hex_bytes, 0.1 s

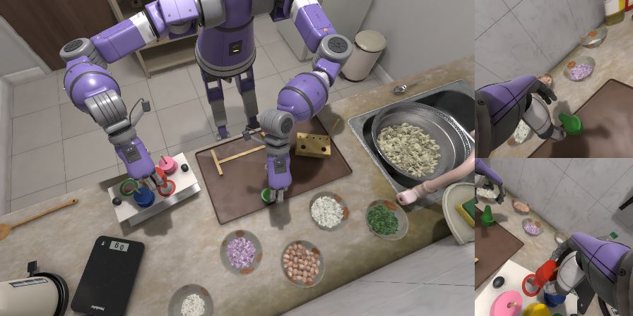R -247 642 260, 1 100 -1, 45 -1 -89, 42, tips 14 16 124, 24 73 125, 5 74 125, -10 43 56. L 95 727 253, 0 100 -1, -15 1 99, 61, tips 15 -9 124, 24 -84 125, 6 -85 125, -10 -40 66. Base. Camera 855, -2 90 44, 100 2 0

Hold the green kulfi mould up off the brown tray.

800800800800800800B678008008008008008008008008008008008008008008008008008005D8800800800800800800800800800800800800800800800
